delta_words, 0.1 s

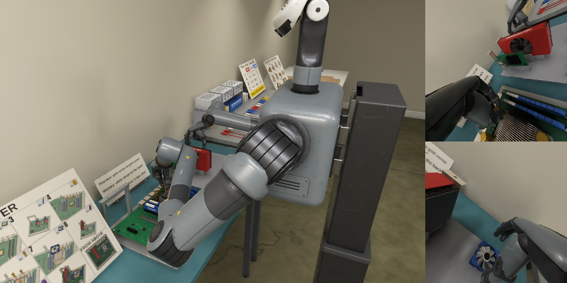R -84 647 1331, 0 100 -1, -89 0 45, 76, tips 17 0 123, 28 93 125, 6 93 125, -13 41 67. L -178 623 945, -1 100 -1, 48 -1 -87, 5, tips 17 -36 123, 25 -58 125, 6 -57 125, -13 -40 64. Base. Camera 702, 0 43 90, 100 0 0

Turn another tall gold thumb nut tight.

R down 1 away 1 open 1t500500501i500500500m500500500 L left 1 near 1 cw 26 tipright 1 close 5t501486495i499508497m500508497r500500498 B500500500
